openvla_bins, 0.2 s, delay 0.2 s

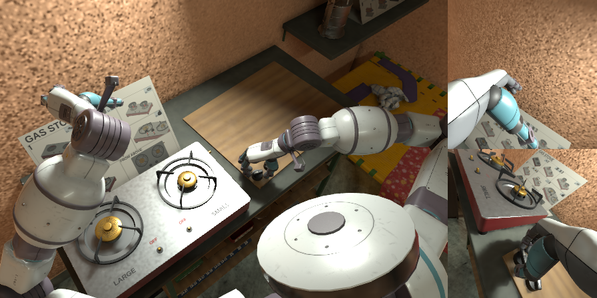R 116 81 1158, -1 59 81, -97 -19 13, 40, tips 21 28 153, 30 89 155, 6 89 154. L -333 -127 831, 2 -28 96, 98 18 3, 119, tips 21 13 152, 30 -130 154, 6 -130 154. Camera 1013, 2 -59 -81

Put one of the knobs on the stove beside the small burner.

128 128 128 128 128 128 59 128 129 128 128 126 128 128 126 128 128 128 128 128 128 128 255 128 128 128 128 128 128 128 128 128
